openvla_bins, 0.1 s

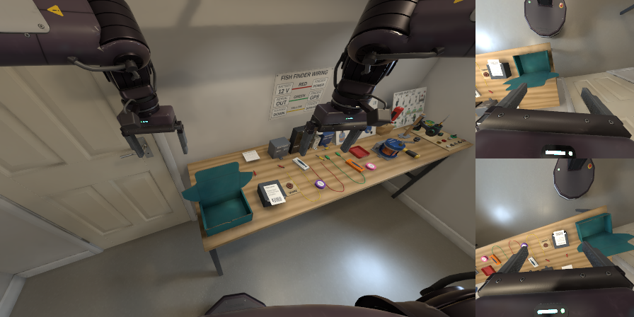R 234 -26 428, 0 71 70, -99 8 -8, 110. L -208 -22 441, 0 71 70, -99 8 -8, 110. Base. Camera 784, 0 -71 -70

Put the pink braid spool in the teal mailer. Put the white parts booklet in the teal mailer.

128 128 128 128 128 128 255 128 128 128 128 128 128 255 136 115 126
